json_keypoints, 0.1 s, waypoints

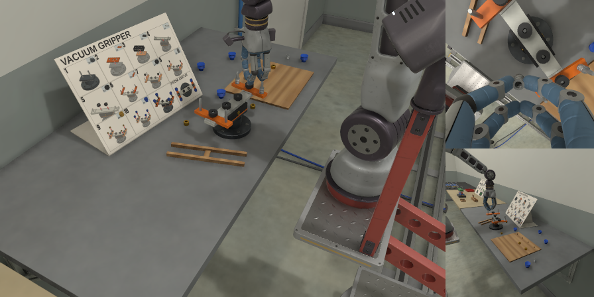R 647 -93 192, -3 -1 -100, 70 -71 -1, 8, tips 19 -13 146, 18 11 146, -18 6 145, -18 -6 145. Base. Camera 270 809 750, 36 -67 -65, -88 -47 0
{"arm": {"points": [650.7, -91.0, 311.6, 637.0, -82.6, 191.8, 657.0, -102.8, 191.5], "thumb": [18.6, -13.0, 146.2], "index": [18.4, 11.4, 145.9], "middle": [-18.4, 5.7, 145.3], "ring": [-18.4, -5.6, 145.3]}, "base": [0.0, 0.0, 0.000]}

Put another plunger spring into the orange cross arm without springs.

{"arm": {"points": [660.0, -9.4, 298.8, 652.8, -2.4, 178.8, 666.9, -16.5, 178.8], "thumb": [18.6, -5.2, 142.4], "index": [18.4, -1.0, 140.5], "middle": [-18.4, -5.0, 140.1], "ring": [-18.4, 5.0, 140.1]}, "base": [0.0, 0.1, 0.000]}
